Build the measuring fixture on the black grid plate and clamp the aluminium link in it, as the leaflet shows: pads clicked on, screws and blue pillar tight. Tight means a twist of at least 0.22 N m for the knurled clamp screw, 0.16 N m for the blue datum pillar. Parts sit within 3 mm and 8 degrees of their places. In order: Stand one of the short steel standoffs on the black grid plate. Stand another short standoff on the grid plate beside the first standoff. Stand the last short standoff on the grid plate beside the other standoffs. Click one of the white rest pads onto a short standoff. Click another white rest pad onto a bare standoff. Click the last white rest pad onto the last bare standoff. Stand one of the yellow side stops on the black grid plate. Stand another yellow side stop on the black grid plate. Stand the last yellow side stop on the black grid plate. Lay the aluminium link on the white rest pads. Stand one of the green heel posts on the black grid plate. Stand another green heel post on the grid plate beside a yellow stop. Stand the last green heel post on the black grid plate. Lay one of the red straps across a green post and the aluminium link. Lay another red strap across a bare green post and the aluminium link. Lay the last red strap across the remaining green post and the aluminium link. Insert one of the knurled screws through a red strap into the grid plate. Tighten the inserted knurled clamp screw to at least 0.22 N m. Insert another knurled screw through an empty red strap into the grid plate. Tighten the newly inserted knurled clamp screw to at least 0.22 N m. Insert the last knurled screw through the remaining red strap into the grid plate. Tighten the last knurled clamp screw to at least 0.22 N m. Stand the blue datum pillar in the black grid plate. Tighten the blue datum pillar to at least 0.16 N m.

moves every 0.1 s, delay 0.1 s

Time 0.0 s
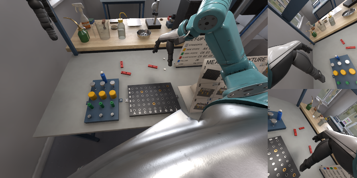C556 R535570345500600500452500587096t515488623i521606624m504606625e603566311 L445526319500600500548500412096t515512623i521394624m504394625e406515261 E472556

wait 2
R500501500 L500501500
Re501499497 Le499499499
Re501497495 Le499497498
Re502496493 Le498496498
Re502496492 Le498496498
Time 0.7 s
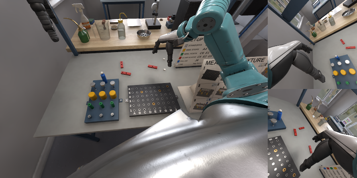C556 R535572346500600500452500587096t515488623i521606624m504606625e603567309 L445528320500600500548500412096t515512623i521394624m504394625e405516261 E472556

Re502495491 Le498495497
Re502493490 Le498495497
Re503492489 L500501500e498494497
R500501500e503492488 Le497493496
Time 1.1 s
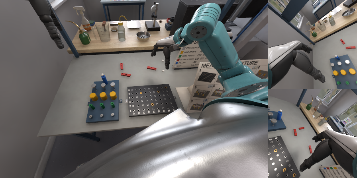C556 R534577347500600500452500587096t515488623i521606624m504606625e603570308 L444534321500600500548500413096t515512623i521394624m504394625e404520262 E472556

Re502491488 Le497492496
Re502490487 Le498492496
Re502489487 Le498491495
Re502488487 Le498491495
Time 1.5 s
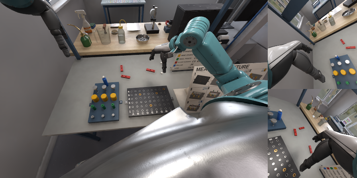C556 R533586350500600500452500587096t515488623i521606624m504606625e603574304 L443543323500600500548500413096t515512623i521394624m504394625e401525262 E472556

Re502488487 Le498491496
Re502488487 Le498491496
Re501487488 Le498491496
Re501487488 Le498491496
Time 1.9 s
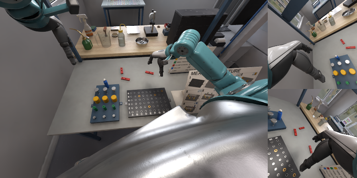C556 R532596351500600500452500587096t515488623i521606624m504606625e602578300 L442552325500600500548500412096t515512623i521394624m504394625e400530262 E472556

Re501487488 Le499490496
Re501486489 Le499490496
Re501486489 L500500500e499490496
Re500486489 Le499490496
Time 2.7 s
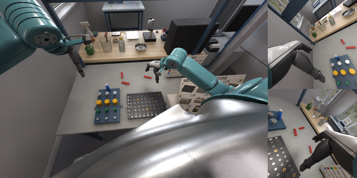C556 R530613354500600500451500587096t515488623i521606624m504606625e601585295 L441570327500600500548500413096t515512623i521394624m504394625e398540261 E472556

R500499500e500492495 L500499500e500494498
Re500493496 Le500495498
hold
Re500496498 Le500497499
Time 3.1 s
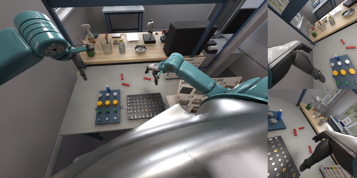C556 R530619354500600500452500587096t515488623i521606624m504606625e601587293 L440575328500600500548500412096t515512623i521394624m504394625e397543260 E472556

R500499500
hold
hold
hold
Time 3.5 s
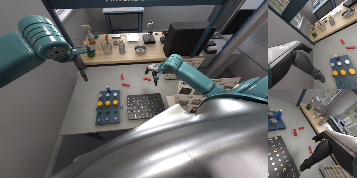C556 R530619354500600500452500587096t515488623i521606624m504606625e601587293 L440576328500600500548500412096t515512623i521394624m504394625e397544260 E472556

hold
hold
Ri501500500
Ri502500500m501500500
Ri502500500m502500500
Rm502500500
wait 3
R492505493500498500500t500501500i500497501m500499500 L484497493504500502500
R484510486500496500500t500506501i500490501m500493500 L468495486509500505500
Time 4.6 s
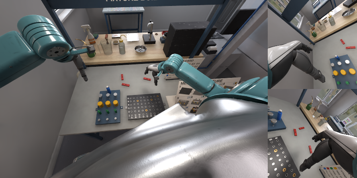C556 R530620354500600500451500587096t515488623i523605624m506606625e600587292 L440576328500600501548501412096t515512623i521394624m504394625e395544258 E472556

R479511482500494500500t500511501i500486501m500488500 L457494480512500506500
R479511482500494500500t500515501i501488500m500488500 L455494479512500507500
R479513482500494500500t500513500i501490500m500488500 L455494479512500507500e470499453
R479514482500494500500t500512500i500489500m500488500 L455494480513500507500
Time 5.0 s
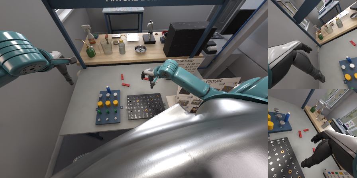C556 R522625347500600500444500583075t515502625i524590626m506594625e597591291 L422573320490598518547520414096t515512623i521394624m504394625e382545241 E472556

R478513481500493500500t500513500i500489500m500488500 L454494480513500507500
R477513481500493500500t500512500i500489500m500488500 L454494479512500507500
R477513481500494500500t500511500i500489500m500488500 L454494479512500507500
R478514481500494500500t500508500i500494500m500495500 L456494480512500507500
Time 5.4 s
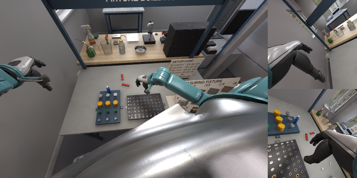C556 R513630340500600500437500578049t515515624i524578626m506580625e593595289 L405571313482592533545538419096t515512623i521394624m504394625e375546223 E472556

R478514481500494500500t500502500i500496500m500495500 L460495482512500506500
R478514481500493500500t500503500m500496500 L466496485510500505500
R477513481500493500500t500505499i500496499m500496499 L480498491
R477513481500494501500t500501500i500499500m500499500 L493499497502499501500
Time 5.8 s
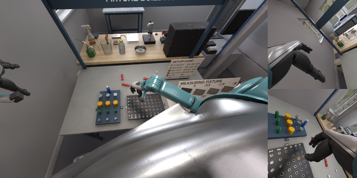C556 R503637331501600500429500571034t515522624i524570626m506571625e585600286 L386569305473583549540556427096t515512623i521394624m504394625e373545199 E472556

R478514482500494501500t499500500i500501500
R478514481500493500500t500499500 L500500501500500500500
R478513480500493500500i500501500
R477513480499494500500
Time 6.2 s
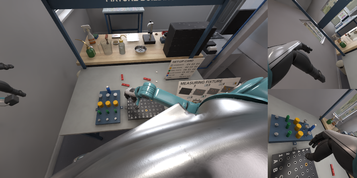C556 R494642324500600501424500565032t515523624i524570625m506571625e581603284 L385568305473582549540557428096t515512623i521394624m504394625e373546199 E472556

R478514481499494500500
R478514482500494500500
R478513481500493500500
R477513481500493501500
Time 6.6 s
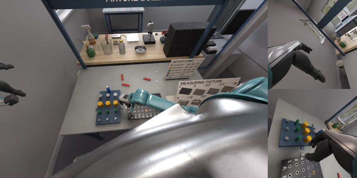C556 R484648314501600500418500557032t515523624i524570625m506571625e572607281 L385568305473583549540556428096t515512623i521394624m504394625e373545199 E472556

R478513481500494501500
R479513481500494500500
R479513482500494500500
R479512483500494500500
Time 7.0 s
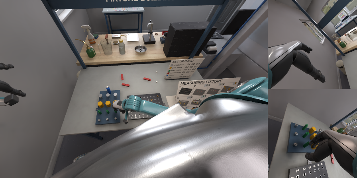C556 R475653307500600500413500550032t515523624i524570625m506571625e567609279 L385568305473583549540556428096t515512623i521394624m504394625e373545199 E472556

R483512486500495500500
R488511489500496500500
R492510492
R494509495500498501500
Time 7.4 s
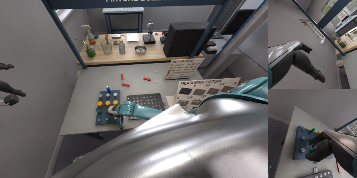C556 R468658301501600500410500543032t515523624i524570625m506571625e561610277 L385568305473583549540556428096t515512623i521394624m504394625e373545199 E472556

R496506497
R498503499500500500500
hold
hold
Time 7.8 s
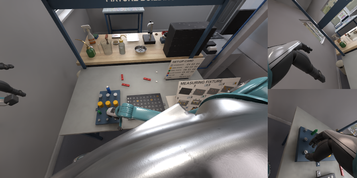C556 R466661300500600500409500542032t515523624i524570625m506571625e560610277 L385568305473583549540556428096t515512623i521394624m504394625e373545199 E472556

hold
R502508499
R503515498
R503515498
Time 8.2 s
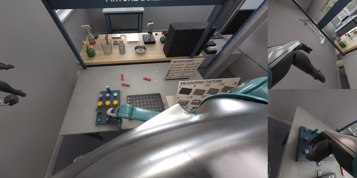C556 R467664299500600500409500542032t515523624i524570625m506571625e560610276 L385568305473583549540556428096t515512623i521394624m504394625e373545199 E472556

R501511499
R500507499
hold
hold
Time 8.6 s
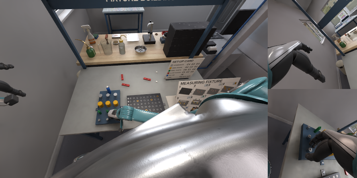C556 R467668299500600500409500542032t515523624i524570625m506571625e560610275 L385568305473583549540556428096t515512623i521394624m504394625e373545199 E472556

R500500501
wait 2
R499500500500499500500
R499499500
hold
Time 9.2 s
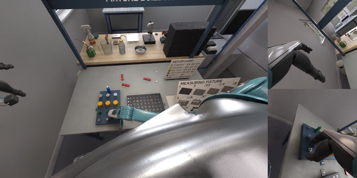C556 R467668299500600500409500541032t515523624i524570625m506571625e560610276 L385568305473583549540556428096t515512623i521394624m504394625e373545199 E472556

R500500500
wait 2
Rt500502500i500497500m500497500
Rt500504500i500495500m500495500
Rt500504500i500495500m500495500
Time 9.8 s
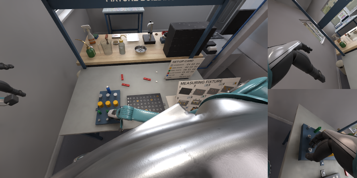C556 R467668299500600500409500541028t515525624i524568625m506568625e560610276 L385568305473583549540556428096t515512623i521394624m504394625e373545199 E472556

Rt500504500i500495500m500495500
Rt500503500i500495500m500495500
Rt500503500i500494500m500495500
Rt500503500i500494500m500495500
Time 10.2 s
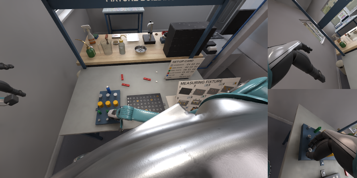C556 R467668299500600500409500541017t515529624i524561626m506562625e560610276 L385568305473583549540556428096t515512623i521394624m504394625e373545199 E472556

Rt500504500i500494500m500495500
Rt500504500i500494500m500495500
Rt500504500i500494500m500495500
Rt500501499i499498499m500499499
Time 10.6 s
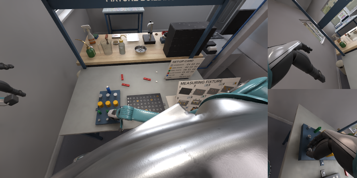C556 R467668299500600500409500541010t515532624i524556626m506557626e560610276 L385568305473583549540556428096t515512623i521394624m504394625e373545199 E472556

Rt500505498i499498498m500498498
R500499500
R500490500t500507499i499497499m500497499
R501479501t500506499
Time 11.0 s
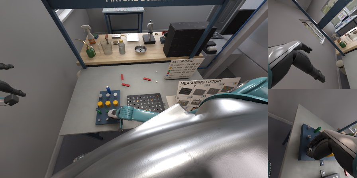C556 R467666299500600500409500541009t515532624i524556625m506557625e560610276 L385568305473583549540556428096t515512623i521394624m504394625e373546199 E472556

R509472504500501500500
R519471509500502500500
R533482516500504500500
R543494520500505500500
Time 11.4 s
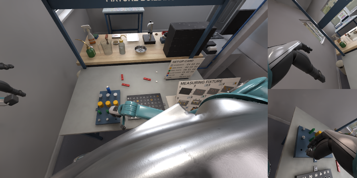C556 R475656303500600500410500544009t515532624i524555626m506557626e568609278 L385568305473583549540556428096t515512623i521394624m504394625e373545199 E472556

R548500522500505500500
R549500523500505500500
R548500523500505500500
R548500523500505499500
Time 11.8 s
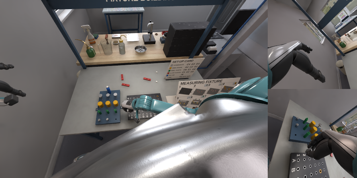C556 R495655312500600500414499550009t515532624i524555626m506557626e586602280 L385568305473583549540556428096t515512623i521394624m504394625e373545199 E472556

R548500522500505499500
R548500522500505500500
R548500522500505500500
R549500523500505500500
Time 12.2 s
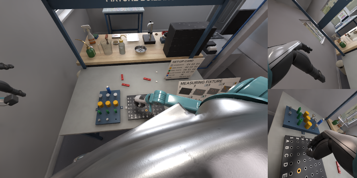C556 R515655322500600500418500557009t515532624i524555626m506557626e602591283 L385568305473583549540556428096t515512623i521394624m504394625e373545199 E472556

R549501523500505500500
R547502522500505500500
R540508519500504499500
R531516514500504499500
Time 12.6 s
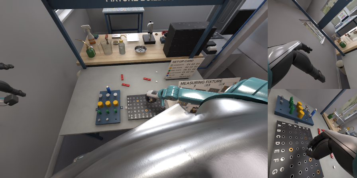C556 R535657331500600500422500562009t515532624i524555626m506557626e612578286 L385568305473583549540556428096t515512623i521394624m504394625e373546199 E472556

R517521508
R506520503
R500513500
hold
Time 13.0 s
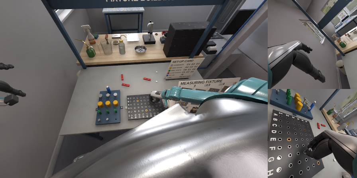C556 R539664333500600500423500564009t515532624i524555626m506557626e611579285 L385568305473583549540556428096t515512623i521394624m504394625e373546199 E472556

hold
R500500500
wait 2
R499501501
R498502502501500499500
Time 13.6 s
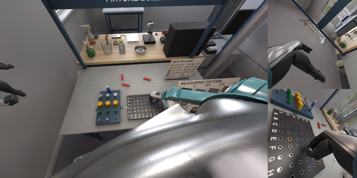C556 R539665333500600500423500564009t515532624i524555626m506557626e611580285 L385568305473583549540556428096t515512623i521394624m504394625e373545199 E472556

R499503502
R500504501
R500505499
R500506499
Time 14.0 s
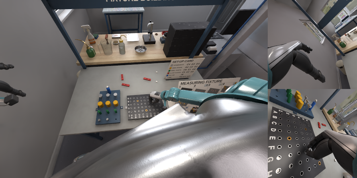C556 R539666334501600501423500564009t515532624i524555626m506557626e610581285 L385568305473583549540556428096t515512623i521394624m504394625e373545199 E472556

R500506500
R500506501t502505498i500497499
R500504500
R500502500
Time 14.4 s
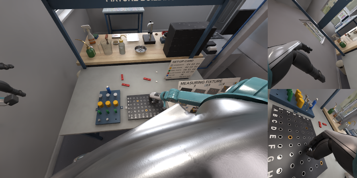C556 R539669334501600501423500564009t516532624i524555626m506557625e609583285 L385568305473583549540556428096t515512623i521394624m504394625e373545199 E472556

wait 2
Rt500503500i500499500m500499500
Rt499500500i500501500m500500501
Rt500499500m500501500
Rt500498500i500502500m500502500
Rt500498500i500502500m500503499
Rt500497500i500503500m500503500
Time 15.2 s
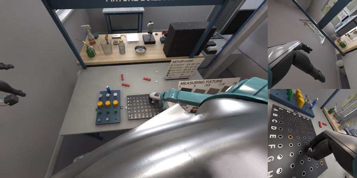C556 R539669334501600501423500564013t516530624i525557626m506559626e608583284 L385568305473583549540556428096t515512623i521394624m504394625e373546199 E472556

Rt500494500i500510500m500509500
Rt500496500
Rt500499500i499507500
Ri499502500
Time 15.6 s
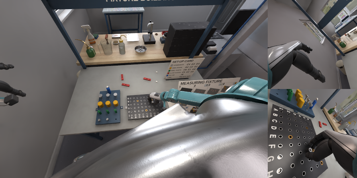C556 R539669334501600501423500564026t516525624i525566626m506567626e608583285 L385568305473583549540556428096t515512623i521394624m504394625e373545199 E472556

hold
hold
R500494500
R500484500
R499471499
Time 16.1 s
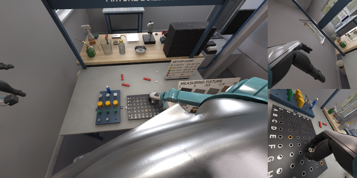C556 R539667334501600501423500564026t516526624i524567626m506568626e610581285 L385568305473583549540556428096t515512623i521394624m504394625e373546199 E472556

R498458499500499500500
R487460495500498500500e509482509
R469475488500497500500e494506505
R455489482500496500500 Le499496499
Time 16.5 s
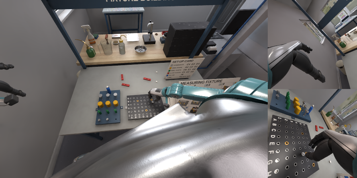C556 R537653333501600501422500563026t516526624i524567626m506568626e613575287 L385568305473582549540557428096t515512623i521394624m504394625e373546199 E472556

R449496480500496500500
R448499479499496501500
R449500479499496501500
R449500480500495500500
